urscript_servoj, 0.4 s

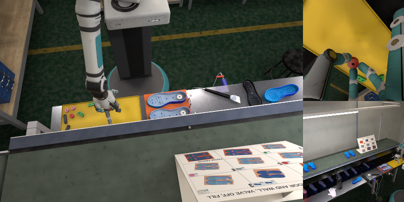R joints 19 43 111 -1 26 83, 516 -161 84, 0 -1 -100, -21 -98 1, 21, tips 0 -19 146, 104 -34 137, 11 15 146, -11 15 146, -98 -32 140. Torso joints 764. Base. Camera 962 6 1035, -43 6 -90, 14 99 0
servoj([0.3393, 0.7497, 1.9388, -0.0093, 0.4473, 1.4494])
rq_move(221)
set_thumb([0.000, -0.019, 0.146])
set_index([0.104, -0.034, 0.137])
set_middle([0.011, 0.015, 0.146])
set_ring([-0.011, 0.015, 0.146])
set_little([-0.098, -0.032, 0.140])
set_torso([0.764])
set_base([0.000, 0.000, 0.0000])

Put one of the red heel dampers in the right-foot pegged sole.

servoj([0.0870, 0.6918, 2.0705, 0.0027, 0.3761, 1.6901])
rq_move(245)
set_thumb([0.000, -0.017, 0.144])
set_index([0.105, -0.034, 0.136])
set_middle([0.009, 0.012, 0.145])
set_ring([-0.010, 0.013, 0.145])
